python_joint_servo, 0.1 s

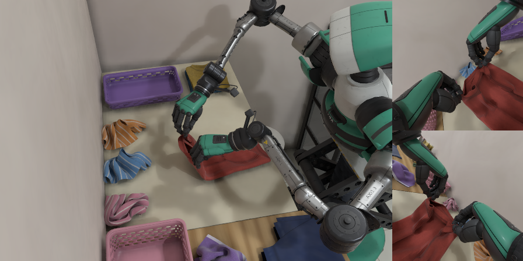R joints 134 56 -129 112 64 -14 41, 600 -109 891, 30 25 -92, 71 58 39, 0, tips 17 45 122, 22 56 125, 4 55 125, -12 50 122, -27 52 109. L joints 88 40 -77 119 28 -69 66, 576 14 887, 34 -10 -93, -89 27 -36, 0, tips 14 -46 121, 22 -56 125, 4 -53 123, -12 -51 122, -28 -53 109. Torso joints 149. Base. Camera 746 785 1772, -14 -71 -69, -98 20 0
right.servo_j([2.336, 0.971, -2.249, 1.958, 1.114, -0.251, 0.711])
right.gripper.move(0.000)
right.move_thumb(0.017, 0.045, 0.122)
right.move_index(0.022, 0.056, 0.125)
right.move_middle(0.004, 0.055, 0.125)
right.move_ring(-0.012, 0.050, 0.122)
right.move_little(-0.027, 0.052, 0.109)
left.servo_j([1.539, 0.698, -1.351, 2.070, 0.493, -1.211, 1.160])
left.gripper.move(0.000)
left.move_thumb(0.014, -0.046, 0.121)
left.move_index(0.022, -0.056, 0.125)
left.move_middle(0.004, -0.053, 0.123)
left.move_ring(-0.012, -0.051, 0.122)
left.move_little(-0.028, -0.053, 0.109)
torso.move(0.149)
base.move(0.000, 0.000, 0.000)

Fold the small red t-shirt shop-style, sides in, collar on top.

right.servo_j([2.348, 1.009, -2.227, 2.012, 1.093, -0.311, 0.736])
right.move_thumb(0.018, 0.059, 0.116)
right.move_index(0.020, 0.044, 0.120)
right.move_middle(0.004, 0.050, 0.122)
right.move_ring(-0.012, 0.051, 0.122)
left.servo_j([1.542, 0.714, -1.341, 2.132, 0.483, -1.242, 1.176])
left.move_thumb(0.018, -0.059, 0.115)
left.move_index(0.020, -0.043, 0.120)
left.move_middle(0.004, -0.052, 0.123)
